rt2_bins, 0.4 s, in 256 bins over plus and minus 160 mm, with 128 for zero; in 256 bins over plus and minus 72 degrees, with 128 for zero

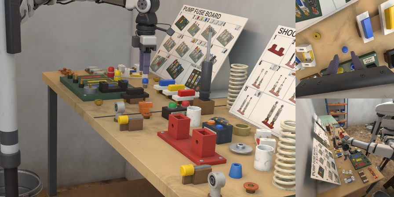R 625 -280 837, 0 0 -100, -69 -73 0, 38. Base. Camera -802 -1135 1208, 83 48 -28, 52 -85 6

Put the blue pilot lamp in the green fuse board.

0 129 125 123 128 128 128 168 128 128 128
